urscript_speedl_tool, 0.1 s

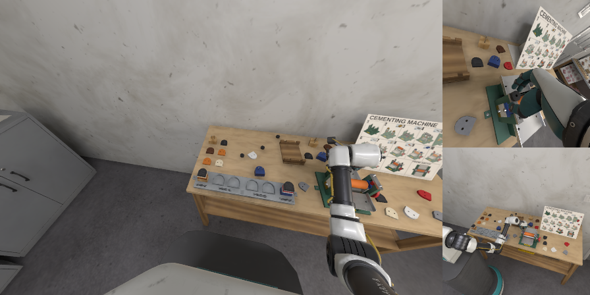R 537 573 374, 0 100 1, 80 0 59, 33, tips 12 23 124, 24 70 125, 6 73 125, -10 42 58, -22 41 53. Base. Camera 727, 0 75 66, 100 0 0

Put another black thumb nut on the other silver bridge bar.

speedl(in_tool([0.001, -0.001, -0.011, 0.00, 0.00, 0.00]), a=5)
rq_move(158)
set_thumb([0.000, 0.000, 0.000])
set_index([0.000, 0.000, 0.000])
set_middle([0.000, 0.000, 0.000])
set_ring([0.000, -0.002, 0.017])
set_little([-0.001, 0.001, 0.014])
set_base([0.000, 0.000, 0.00])
